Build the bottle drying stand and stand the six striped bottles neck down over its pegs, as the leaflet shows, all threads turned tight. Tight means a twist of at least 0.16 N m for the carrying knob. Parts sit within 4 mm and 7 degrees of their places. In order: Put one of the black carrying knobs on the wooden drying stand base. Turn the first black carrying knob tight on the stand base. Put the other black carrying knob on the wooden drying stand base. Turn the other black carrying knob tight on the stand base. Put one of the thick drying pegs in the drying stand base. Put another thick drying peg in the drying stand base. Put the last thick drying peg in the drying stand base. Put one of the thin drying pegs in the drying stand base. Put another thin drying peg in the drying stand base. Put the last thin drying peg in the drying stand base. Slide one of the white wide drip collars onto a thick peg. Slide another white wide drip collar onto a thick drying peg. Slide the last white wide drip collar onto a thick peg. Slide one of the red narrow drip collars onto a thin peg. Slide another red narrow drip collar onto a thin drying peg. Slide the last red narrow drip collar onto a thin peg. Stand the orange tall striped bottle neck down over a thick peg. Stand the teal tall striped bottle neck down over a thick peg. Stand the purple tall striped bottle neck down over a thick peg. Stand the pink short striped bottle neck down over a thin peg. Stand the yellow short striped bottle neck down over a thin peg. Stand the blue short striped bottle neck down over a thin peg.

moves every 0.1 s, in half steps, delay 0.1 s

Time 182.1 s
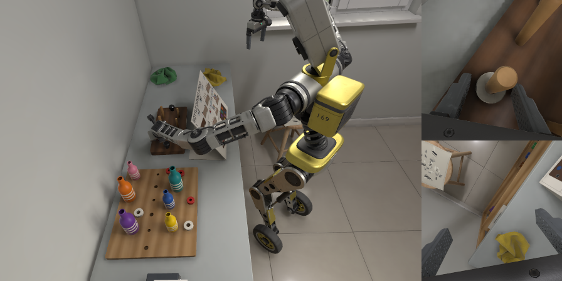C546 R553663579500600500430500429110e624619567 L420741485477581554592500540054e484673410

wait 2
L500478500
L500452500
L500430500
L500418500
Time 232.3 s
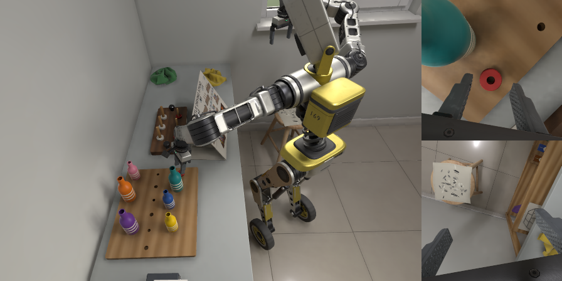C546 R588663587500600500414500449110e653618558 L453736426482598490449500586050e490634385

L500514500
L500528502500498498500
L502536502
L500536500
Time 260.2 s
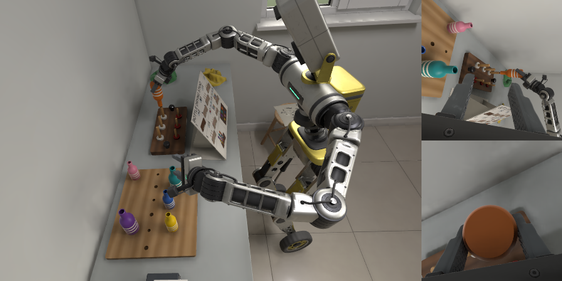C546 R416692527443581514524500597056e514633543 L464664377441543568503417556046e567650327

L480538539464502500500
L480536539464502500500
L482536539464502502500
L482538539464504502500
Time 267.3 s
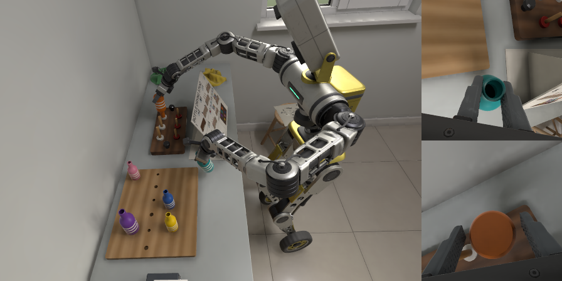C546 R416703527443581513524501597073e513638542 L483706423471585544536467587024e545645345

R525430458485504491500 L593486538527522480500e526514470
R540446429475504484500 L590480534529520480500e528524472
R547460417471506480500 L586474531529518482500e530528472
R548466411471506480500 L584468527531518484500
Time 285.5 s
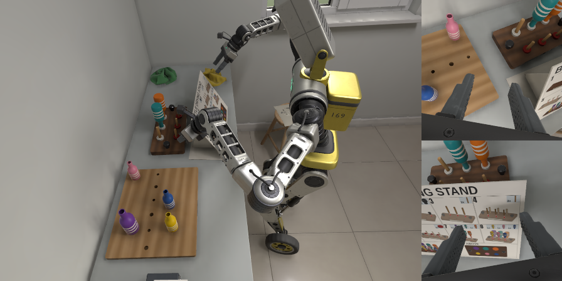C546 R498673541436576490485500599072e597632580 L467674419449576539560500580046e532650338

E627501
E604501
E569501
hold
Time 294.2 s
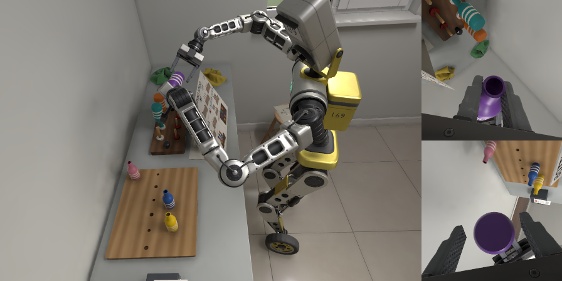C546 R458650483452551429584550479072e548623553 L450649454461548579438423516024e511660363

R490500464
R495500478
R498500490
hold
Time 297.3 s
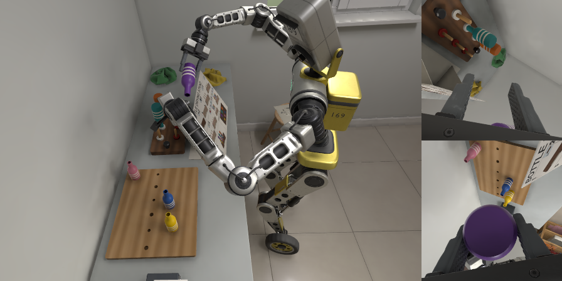C546 R470642479467569436581556518056e551613550 L451654438465557574460419543046e516659355

R524480496528480507500 L514518485476520522500
R520480500529480509500 L516518485477520520500
R514482509531482510500 L514518485477518520500
R506482516530484512500 L515516483477518520500
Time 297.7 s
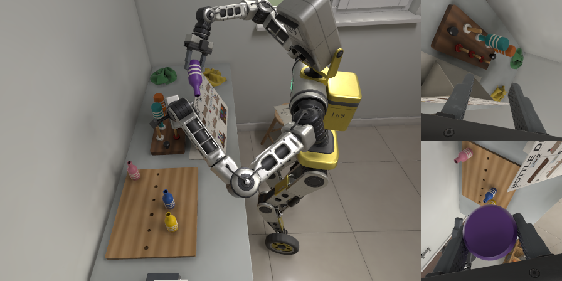C546 R476637478472581449571553546056e551605544 L455659434465565568483425564046e518658352

R497486525530486512500e507472477 L515518483477520520500
R488490534532488513500 L514518485477520520500
R480492548532494511500 L512518484477518520500
R471496561534500512500 L512516484479518521500
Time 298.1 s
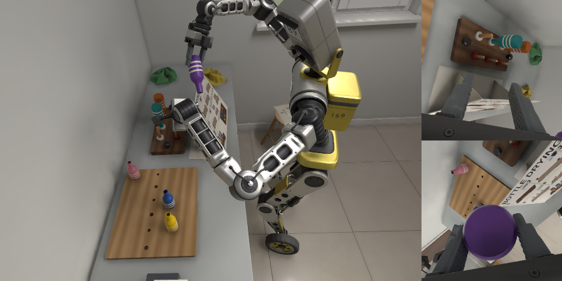C546 R475635484468589467561546564056e552600539 L458662430464571561504436577046e520657349

R463500573534504512500 L514516485479520521500
R458504584532510511500 L513516482476520522500
R457510595531516510500 L512516484476518522500
R458516602530520507500 L512516484477518520500
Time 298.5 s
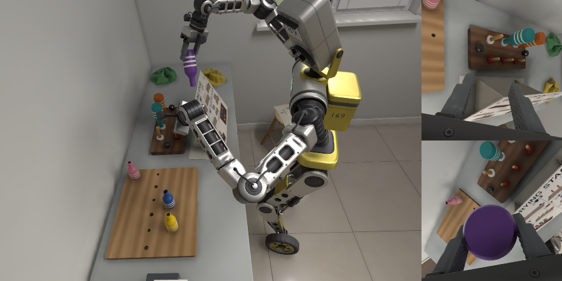C546 R467635501460591491562534571056e552599537 L461666427460574554525453584046e523657346

R466524604527522504500 L514516485477520520500
R476532606524524500500 L513516482477520520500
R485538606522526500500 L512516484477518520500
R491540607521528499500 L512516484477518520500
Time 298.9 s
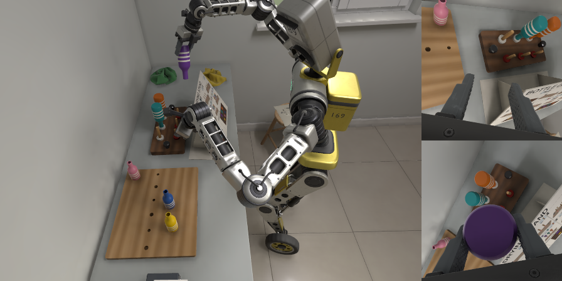C546 R460641524459590516573521565056e550601538 L463669423456577547544473586046e527656343

R495542604520528496500 L514516485477518520500
R499542604520530496500e485530513 L512514484480518519500
R503544601520530496500e483542521 L508512488483516516500
R506546600518528495500 L506508492488510512500
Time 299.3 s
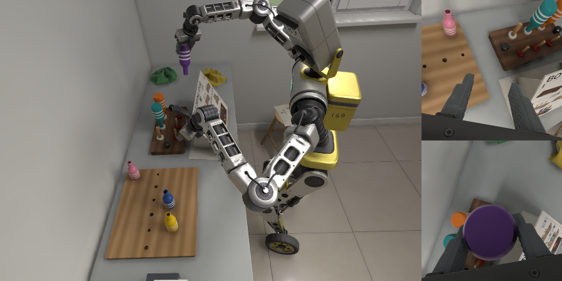C546 R459651547467586538586510550056e547608541 L466673419450577540557494582046e530655340

R506546598516528494500e481546513 L504504495493504506500
R509544593515528496500
R507536574512522497500 L500500500
R506524552508516497500
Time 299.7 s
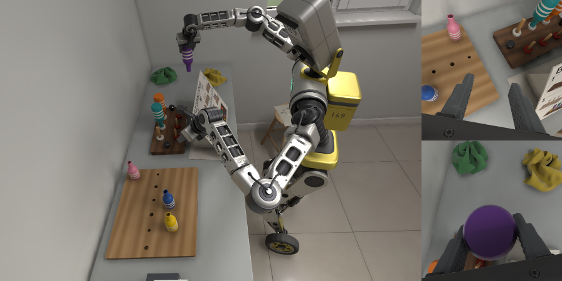C546 R460660566478583552594503534056e544615543 L467674419448576539560500580046e531655339

R503510526505508498500
hold
hold
R501500498
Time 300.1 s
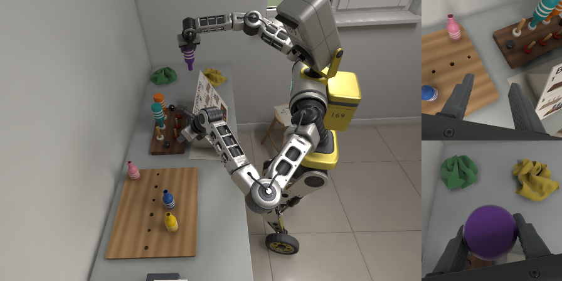C546 R461663573484581557596500527056e542619542 L467674419448577539560500580046e531655339

hold
B500500501
B500500508
B500500520
R497498496 L501500498 B500500535
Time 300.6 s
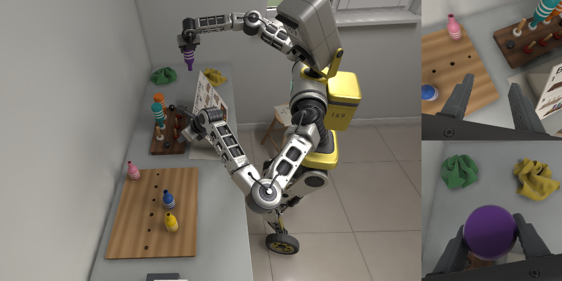C546 R459663571483581557596500529056e540619541 L467673417448577538559500581046e534655338

R498498495 L502500496 B500500548
R498498495 B500500559
L501500498 B500500566
B500500571
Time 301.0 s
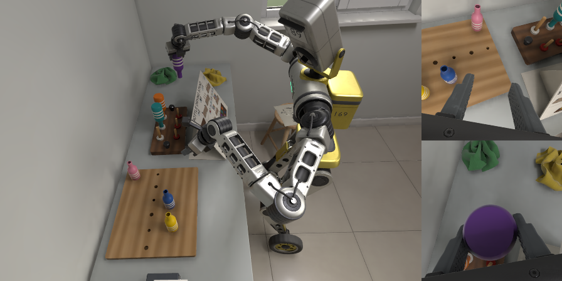C546 R442663547474581553590500543056e525619529 L474673396443577529545500589046e554655328

L501500498 B500500572
B500500570
L500500500 B500500566
B500500558
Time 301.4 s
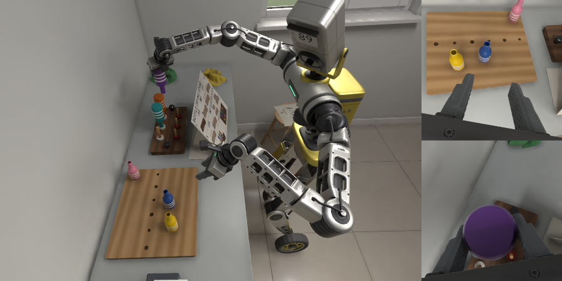C546 R425663511463581547579500562056e510619511 L489673370438576516525500597046e581655321

B500500548
B500500535
R501500502 L498500501 B500500521
hold
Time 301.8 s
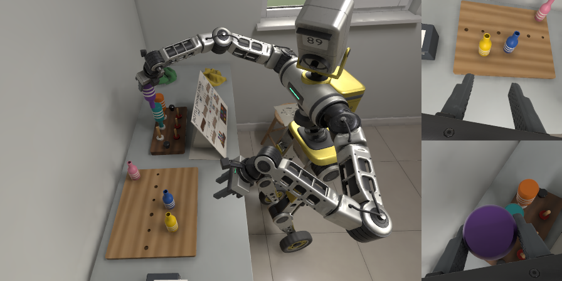C546 R418663487458581541570500572056e504619500 L500674356436576508512500599046e596655319

R499498506 L498500504
R501498504
hold
hold
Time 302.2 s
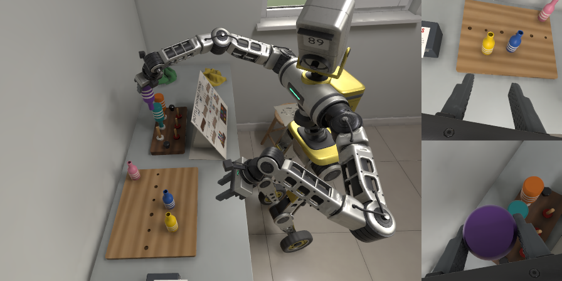C546 R418663487457581541570500572056e504619501 L500674356436577508512500599046e595655319

hold
hold
E497499
E480496
E451492
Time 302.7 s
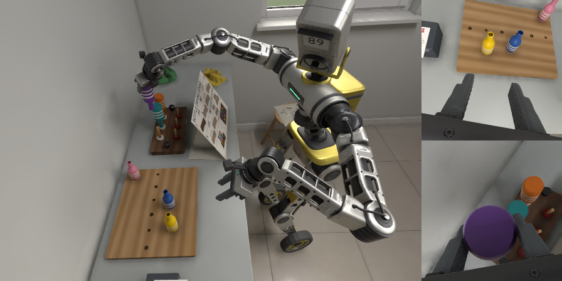C546 R418663486457581541570500572056e504619501 L500674356436577508512500599046e595655319

E418487
E388482
E366478
E355477
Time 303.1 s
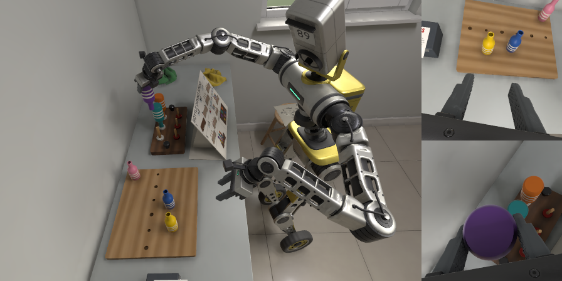C546 R418663486457581541570500572056e504619501 L500674356436577508512500599046e595655319

E357477
E371479
E396483
E430489
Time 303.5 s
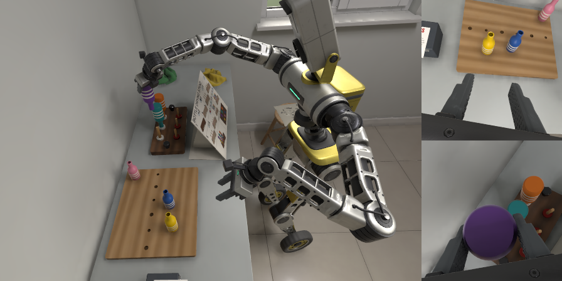C546 R418663486457581541570500572056e504619501 L500674356436577508512500599046e595655319

hold
hold
hold
hold
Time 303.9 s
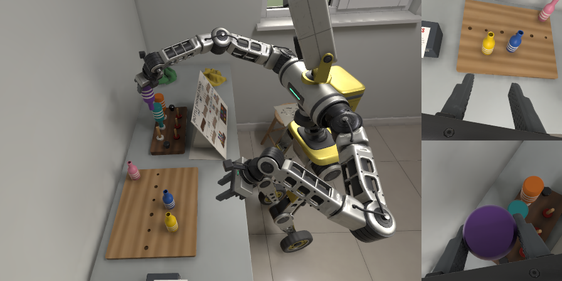C546 R418663486457581541570500572056e504619501 L500674356436577508512500599046e595655319

hold
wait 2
R500522500
R500546498e492526512
R500568498
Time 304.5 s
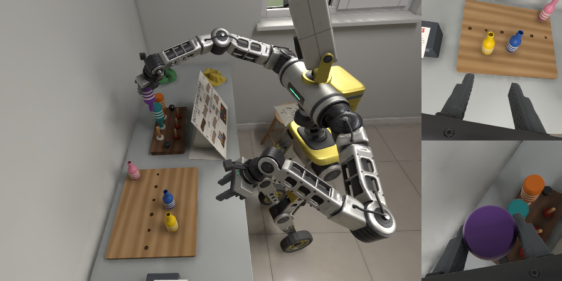C546 R418668486457581541569500572056e503621502 L500674356436576508512500599046e595655319

R500576498
R500576498
R500570500
R500560502
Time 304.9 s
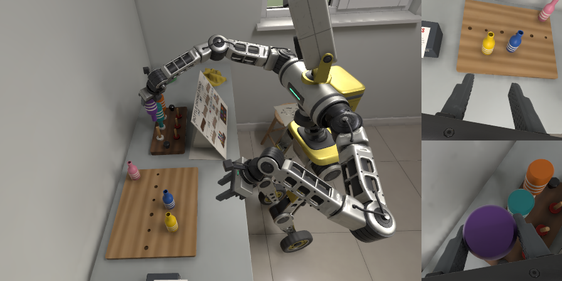C546 R418684486457581541570500572056e501628503 L500674356436577508512500599046e595655319

R500548500
R502526498
hold
hold
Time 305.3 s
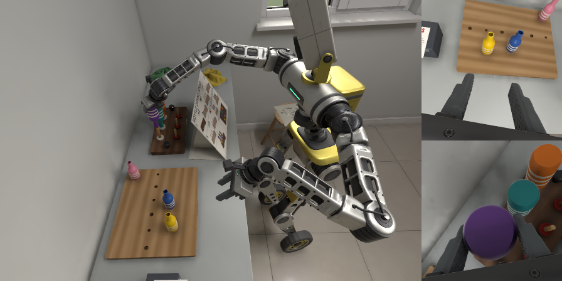C546 R418691486457581541570500572056e500631503 L500674356436577508512500599046e595655319

hold
R500504502
R502510502500500498500
R502512500
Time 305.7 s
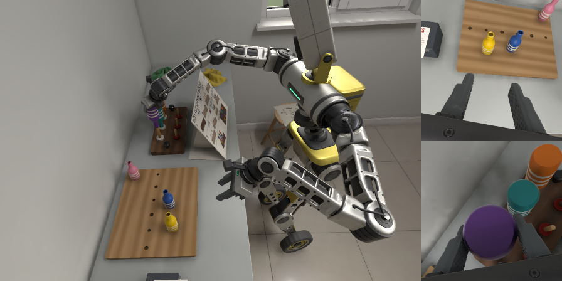C546 R418692486458581541570500572056e500632503 L500674356436577508512500599046e595655319

R500512498
R500510500
R500508500
R500504500
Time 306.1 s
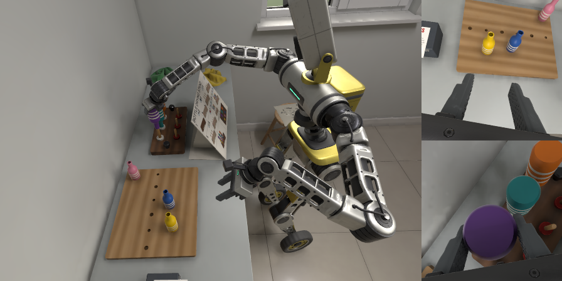C546 R418695486458581541570500572056e500633503 L500674356436577508512500599046e595655319

hold
hold
R500520500
R500540500
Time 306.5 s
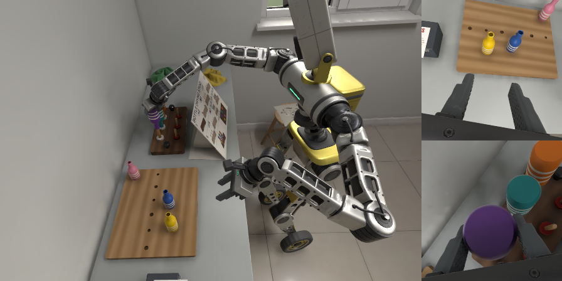C546 R418697486458581541570500572056e500634502 L500674356436576508512500599046e595655319

R500554500e496538499
R500554500
R500552502
R500542500500500502516
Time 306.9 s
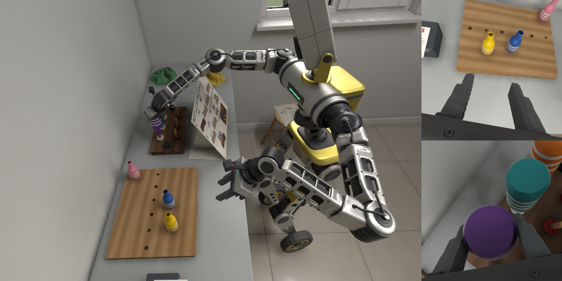C546 R418707486458581541570500572056e499640502 L500674356436577508512500599046e595655319

R502526498
hold
R500500500
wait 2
R500478500
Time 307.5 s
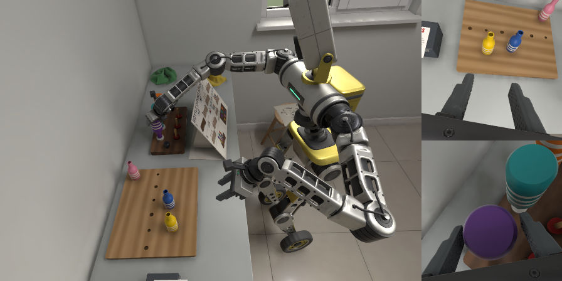C546 R418712486457581541570500572072e499644501 L500674356436577508512500599046e595655319

R500452500
R504430499500496500500
R508424500500492500500
R518434499500482500500
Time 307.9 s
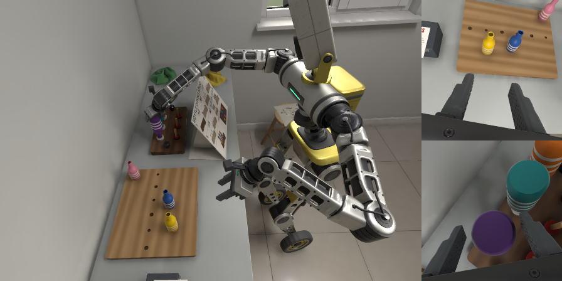C546 R419700486456581540568500573072e500636505 L500674356436577508512500599046e595655319

R529452494500472500500
R537468493500466502500
R540478495500464502500
R540482495500464500500
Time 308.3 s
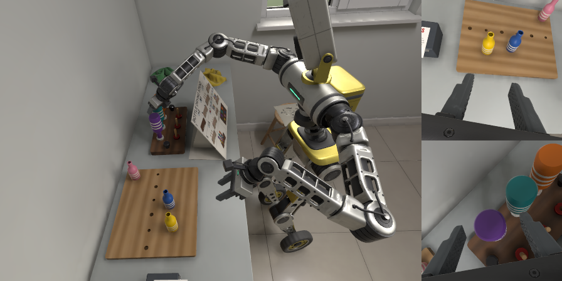C546 R425691485448580530551501586072e504627520 L500674356436576508512500599046e595655319

R539482493500464500500
R539484491500464502500
R539484493498464502500
R539484493500466500500e530488549
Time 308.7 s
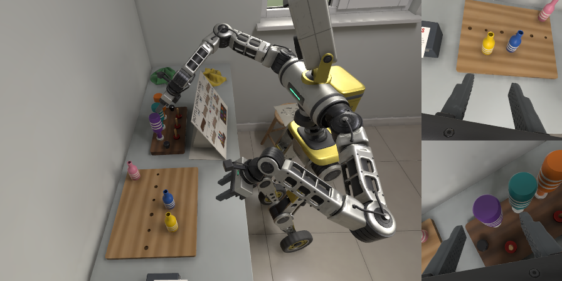C546 R433687483441579517529501596072e508625529 L500674356436577508512500599046e595655319

R539482491500466502500e529490543
R541482490500464502500e531496547
R541484492500464502500
R541484492500464500500
